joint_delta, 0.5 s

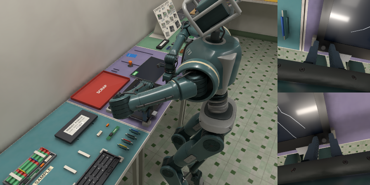R joints 77 53 -112 136 -120 74 -87, 270 -183 46, 0 -1 -100, -8 -100 1, 25. L joints 79 42 -111 129 65 -74 87, 295 136 46, 0 0 -100, -8 -100 0, 26. Torso joints 406. Base. Camera -59 1031 937, 33 -73 -60, -92 -40 -1

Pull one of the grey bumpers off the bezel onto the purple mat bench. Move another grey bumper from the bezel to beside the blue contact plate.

R496498497496494497501475 L497499498497496502500474 T499 B500500500
